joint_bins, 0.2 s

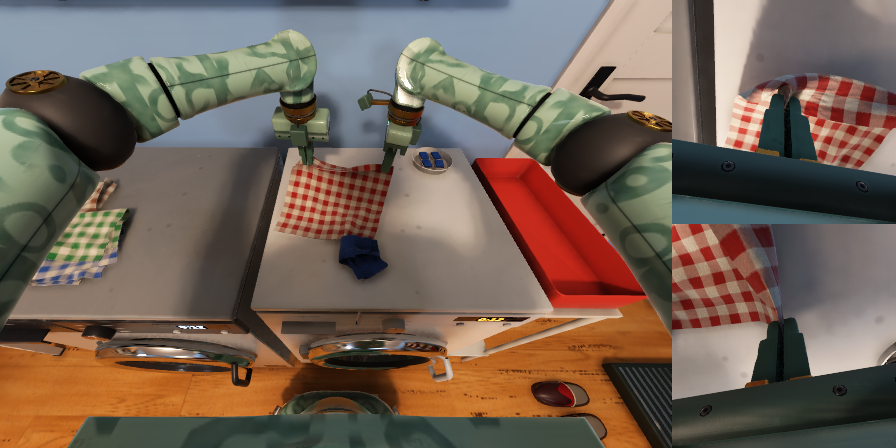R joints 99 18 -85 59 124 -108 -2, 631 -125 947, 2 9 -100, 98 -22 0, 3. L joints 106 11 -97 60 122 -99 75, 636 70 963, 14 -1 -99, -9 -100 0, 3. Torso joints 269. Base. Head 0 52. Camera 171 0 1297, 62 0 -79, 0 -100 0

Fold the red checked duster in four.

129 132 127 140 129 128 136 13 129 130 128 131 132 125 129 11 128 128 128 128 128 128
